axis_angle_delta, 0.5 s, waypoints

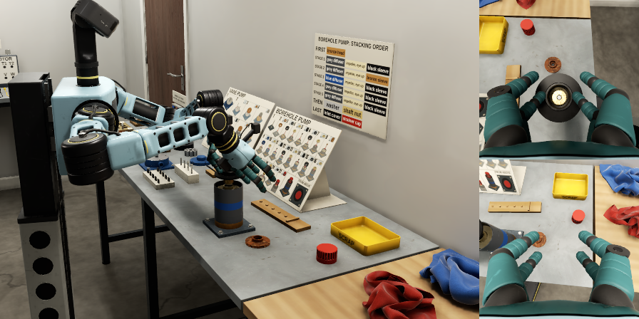R 476 -330 240, 60 22 -77, 34 -94 0, 57, tips 19 -36 131, 19 36 131, -19 36 131, -19 -36 131. L 447 -105 205, 17 -62 -77, -96 -27 0, 59, tips 19 38 131, 19 -37 131, -19 -30 132, -19 29 133. Base. Camera 150 -1603 708, 20 93 -30, 98 -21 0

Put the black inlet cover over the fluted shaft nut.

right position: 0.0 0.0 0.0; gripper: 5.7; thumb: 0.0 0.0 0.0; index: 0.0 0.1 0.0; middle: 0.0 0.1 0.0; ring: 0.0 0.0 0.0
left position: -0.1 0.1 -1.4; rotation: -0.76 0.39 -0.53 0.5; gripper: 6.0; thumb: 0.0 0.0 0.0; index: 0.0 0.0 0.0; middle: 0.0 1.2 -0.2; ring: 0.0 -1.2 -0.2
base: 0.0 0.0 0.0
